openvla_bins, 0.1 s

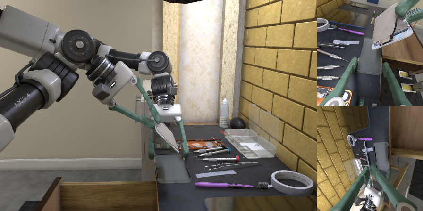R -11 38 703, 69 65 31, -71 70 10, 1. L 28 135 809, 5 79 -60, -100 1 -8, 82. Camera 333, 0 -97 -22

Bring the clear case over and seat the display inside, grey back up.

130 135 132 128 128 128 0 128 128 128 128 128 128 150
